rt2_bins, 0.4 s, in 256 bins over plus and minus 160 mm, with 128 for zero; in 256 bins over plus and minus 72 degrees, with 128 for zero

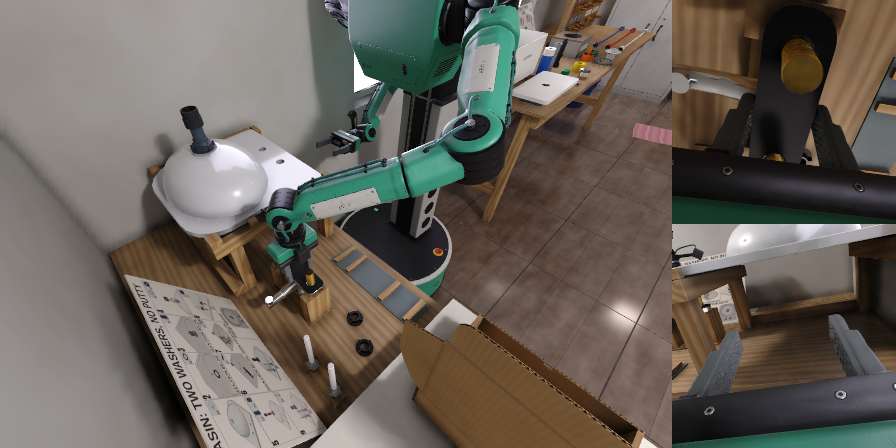R 278 -133 149, 99 9 12, 9 -100 -1, 76. L 665 223 116, 0 0 -100, -100 -2 0, 50. Base. Camera 879 667 751, -43 -56 -70, -76 65 -5

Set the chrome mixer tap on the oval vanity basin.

0 128 128 128 128 128 128 79 128 129 136 128 128 128 185 128 128 128
